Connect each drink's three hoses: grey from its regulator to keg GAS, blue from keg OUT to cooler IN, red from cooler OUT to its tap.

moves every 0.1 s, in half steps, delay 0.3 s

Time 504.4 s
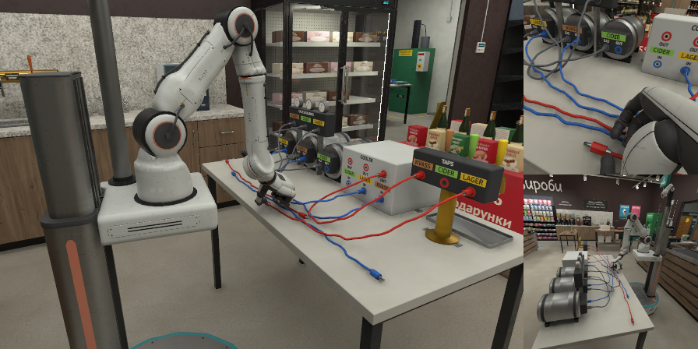C518 R502638572474587541585500552015t524541655i524592657m509562605r486557594l470555584e481482516

hold
Rt500504500i500496500
Rt500505500i500495500
hold
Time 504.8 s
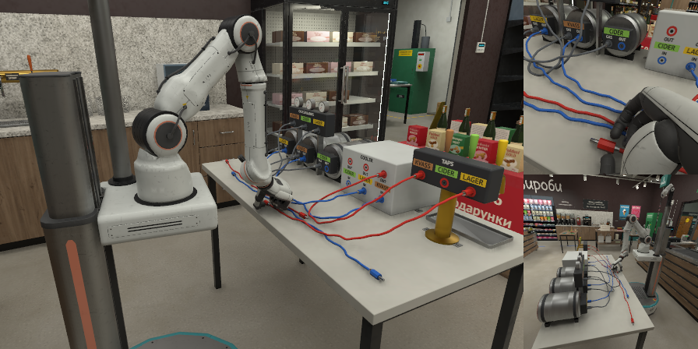C518 R502641573475587542585499552015t524541654i525592656m509562605r486557594l470555584e483485518

R496504495500500503500i500499500
Rt500502500
hold
Rt500502500
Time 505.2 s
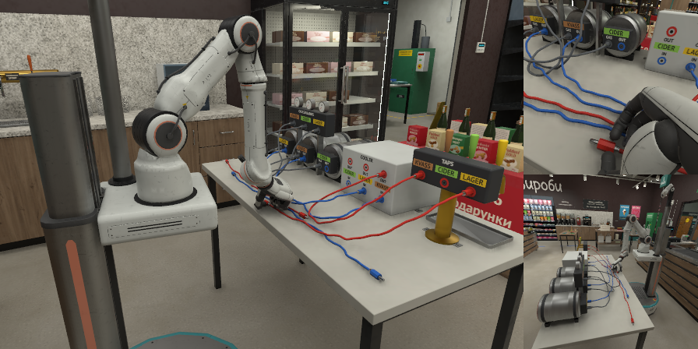C518 R503641573475587542585499552009t525545654i525590657m509562605r486557594l470555584e483485518

Rt500503500
hold
Rt500503500
hold
Rt500502500
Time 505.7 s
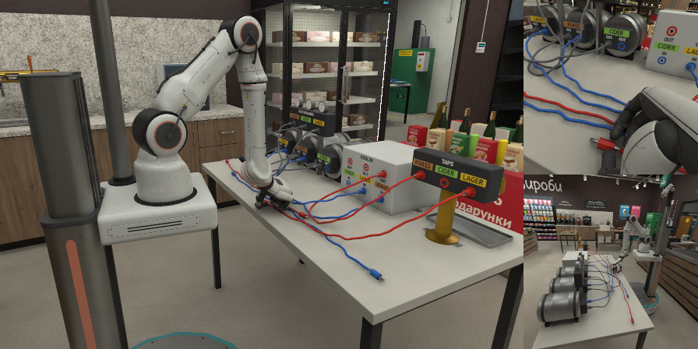C518 R503641573475587542585499552006t525549655i525590656m509562605r486557594l470555584e483485518

hold
Rt500502500
hold
Rt500502500
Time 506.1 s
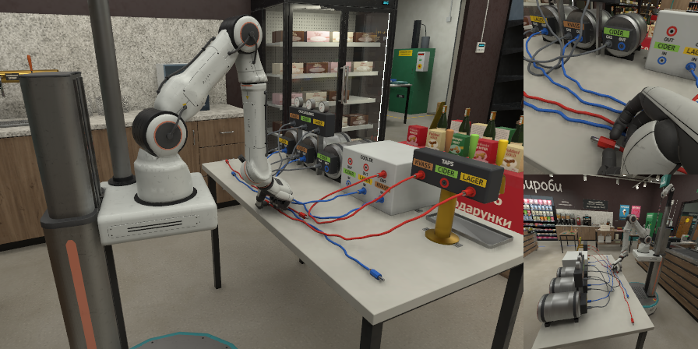C518 R503641573475587542585499552004t525551655i525590656m509562605r486557594l470555584e483485518

Rt499502500
Rt499502500
hold
Rt500500499i500498499
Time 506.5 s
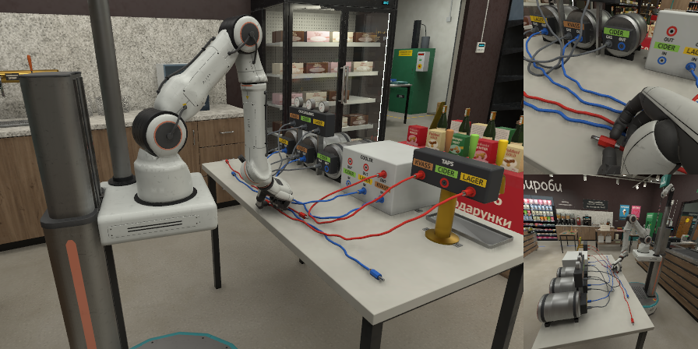C518 R503641573475587542585499552002t525553655i525590656m509562605r486557594l470555584e483485518

Rt501511494i502486494m500500497r500500497l500500498
Rt503521487i504477488m500499495r500500496l501500496
Rt504526484i505473485r500500496l501501496
Rm500500495r500500496l501501496
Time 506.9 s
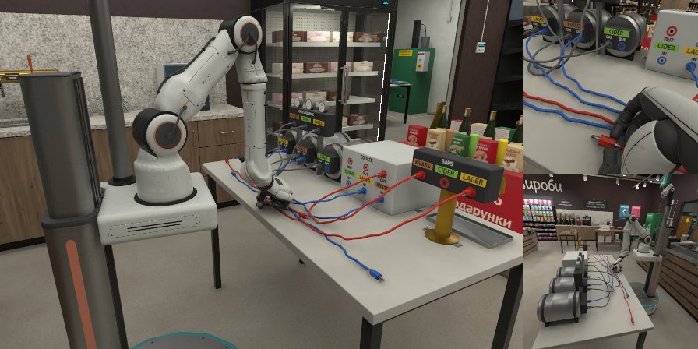C518 R503641573475587542585499552000t525554654i525589655m509562604r486557593l470556584e483485518

Ri505475486m500500495r499500496l501501496
Rr500500496
Rt503526485i503475486m500500496r500501496l500501497
Rt504526485m500500496r500501496l500501497
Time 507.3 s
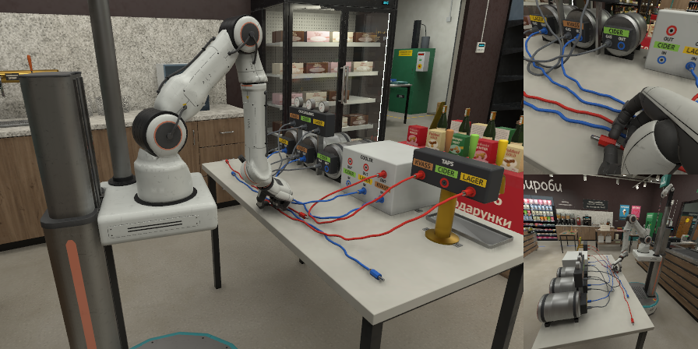C518 R502641573475587542585500552000t525555653i527586655m509562597r486557588l470557578e483485518

R497492497
R497468497501504502500m500501496r499501496l500501497
R503442495500510500500t504525485
R519420489498520501500t503521488i503478489m500501497r500501497l500501498
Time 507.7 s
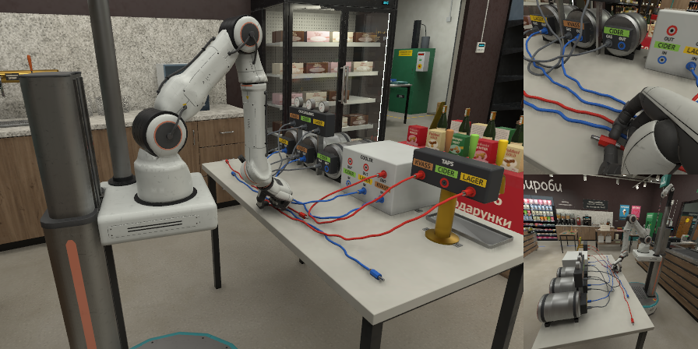C518 R502641573475587542585500552000t525556653i526586655m509562593r486558583l470558575e482485518

R535412483498528501500t503522487i503478488m500502498r500502498l500501499
R548418480498534501500t503525485i504475486
R556424476498536501500t504526484i504474485m500501500r499502499
R557428475497536500500t504527484i501474485
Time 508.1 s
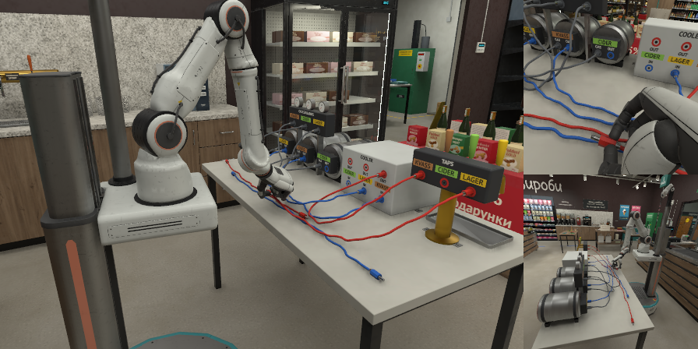C518 R507626571480587545592500540000t525556653i526586655m509563589r486559580l469559572e470472510

R559428476497536500500
R557430477497536500500
R553434478497532500500
R541446483497526500500
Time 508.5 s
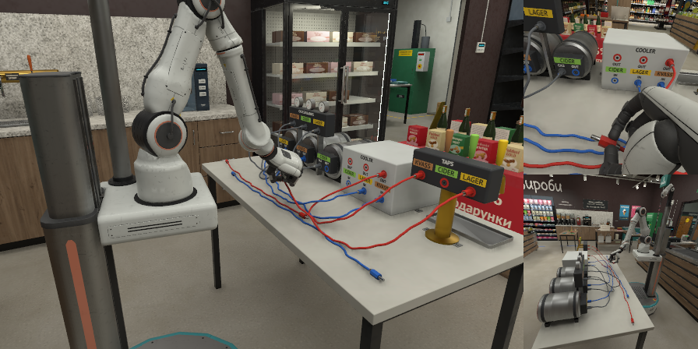C518 R520610566492587548599501513000t524556654i527585656m509564589r485561579l469560572e456463500

R534458487497522500500
R531464487497520500500
R529466485497518500500t506527483i504474484
R529464488499518498500
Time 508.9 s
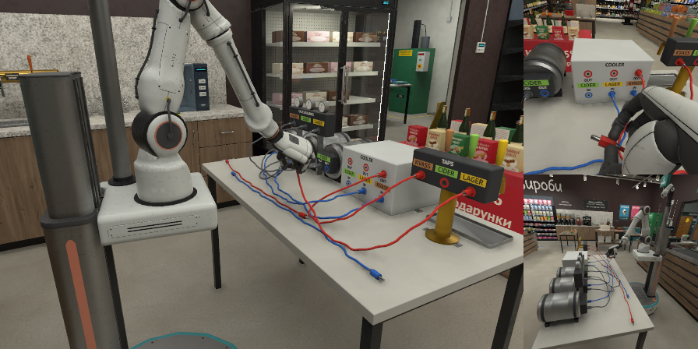C518 R530598563502588547600502493000t524556654i527585656m509564589r485561579l469560572e447460493

R529466488499518498500
R529466488497518500500
R529466488497518500500
R535466488497522500500
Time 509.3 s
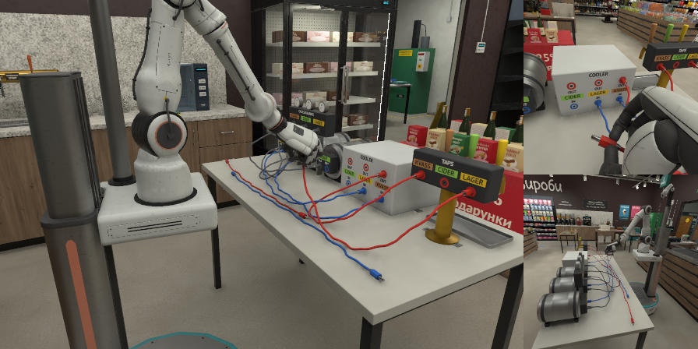C518 R536591560508588547598502479000t524556654i525586656m509564589r485561579l469560572e443459491

R541464489497526500500
R545468491497530500500
R549476495498534501500
R552490500498536501500
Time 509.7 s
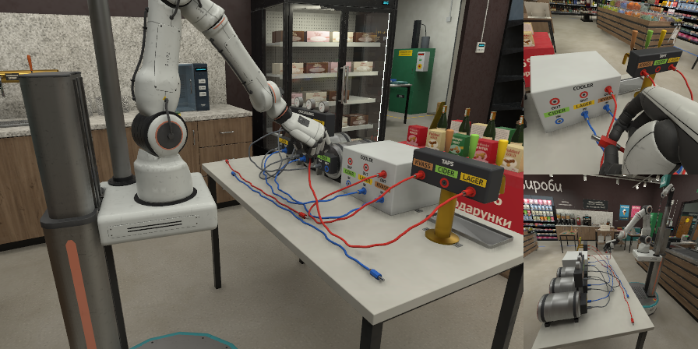C518 R543584558514589544594502466000t524556654i525586656m509564589r485561579l469560572e442458490

R555504506497538500500
R551522514497536500500
R551540519497536500500
R549558524497538500500
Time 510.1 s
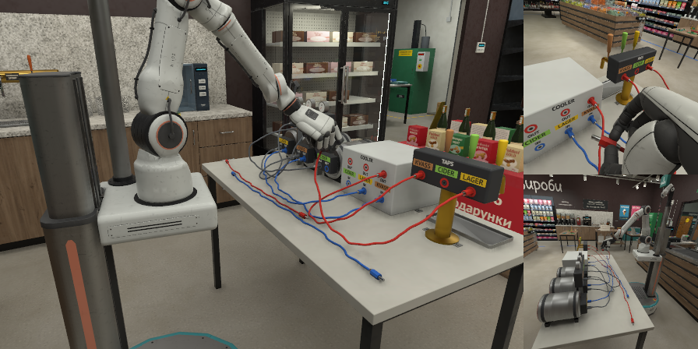C518 R557581558525589537580502440000t524556654i525586656m509564589r485561579l469560572e449461497

R549570529497538500500
R550572531497536500500
R551572532499534498500
R550560531499528498500
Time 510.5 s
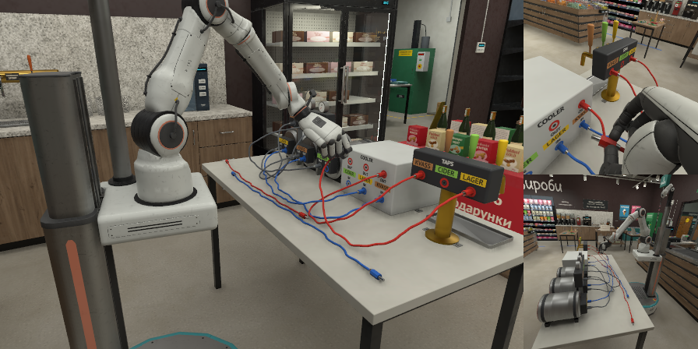C518 R568593563533590527560501420000t524556654i525586656m509564589r485561579l469560572e464471514

R545536525499518498500
R533514514502508499500
R514502504502502499500
hold
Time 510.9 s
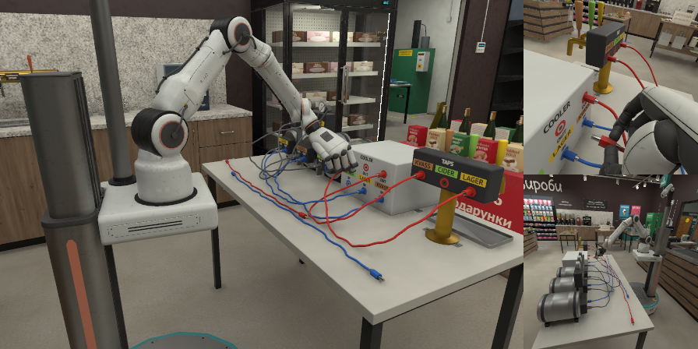C518 R580606569538591517542499409000t524556654i525586656m509564589r485561579l469560572e477488528

hold
hold
hold
hold
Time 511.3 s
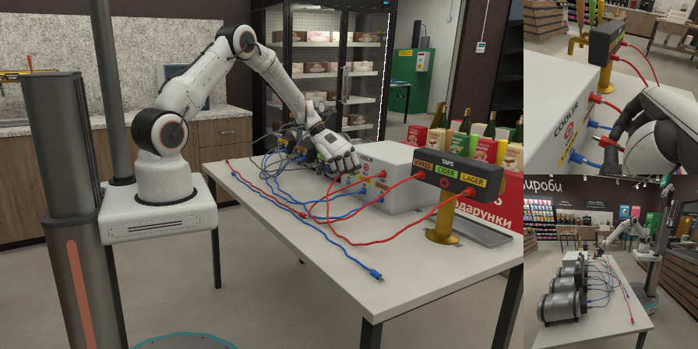C518 R581607570539591517541500409000t524556654i525586656m509564589r485561579l469560572e479489529

R500498497
hold
hold
R499496496
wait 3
R499498498
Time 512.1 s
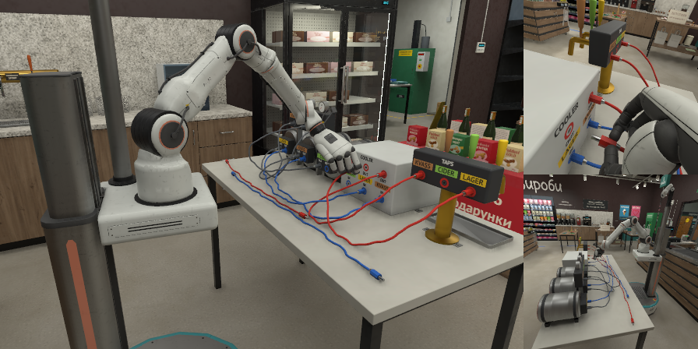C518 R582606570539590517541500409000t524556654i525586656m509564589r485561579l469560572e479489528

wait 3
R512496508497500508500
R527494516493498514500
R535494520493498514500
R534496518497498508500
R519496510498498504500
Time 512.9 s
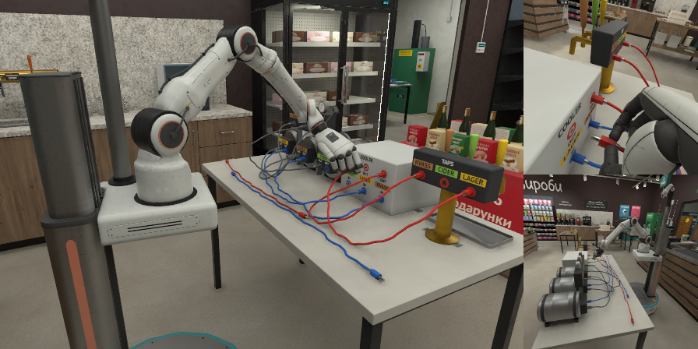C518 R584606572534593515542500409000t524556654i525586656m509564589r485561579l469560572e481493530

R506496500
hold
R497498497502500499500
R499498498
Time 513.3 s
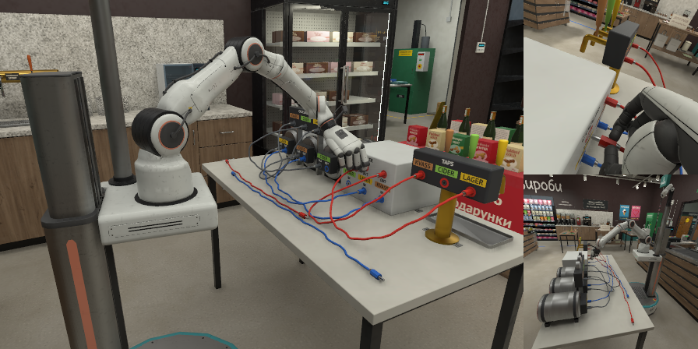C518 R589606574529595513543499410000t524556654i525586656m509564589r485561579l469560572e484498532

hold
hold
hold
hold
R500496497
